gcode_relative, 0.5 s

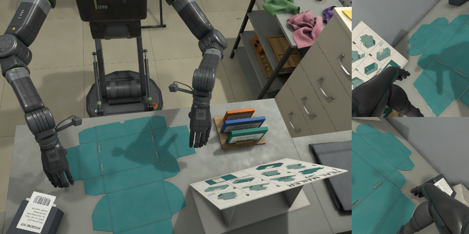R 687 -212 843, -11 -2 -99, 98 18 -11, 96, tips 15 -12 123, 21 106 124, 4 106 125, -13 107 122, -28 104 102. L 618 255 891, -10 1 -99, -98 14 10, 96, tips 15 12 123, 21 -106 124, 4 -106 125, -13 -107 122, -28 -104 102. Base. Camera 1074 31 1800, -49 16 -86, 16 98 9

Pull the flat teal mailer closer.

T1 G91 G1 X-2.1 Y-0.5 Z-16.4
T2 G91 G1 X16.1 Y-14.2 Z-57.2 A0.0 B0.6 C-0.7 S96.0
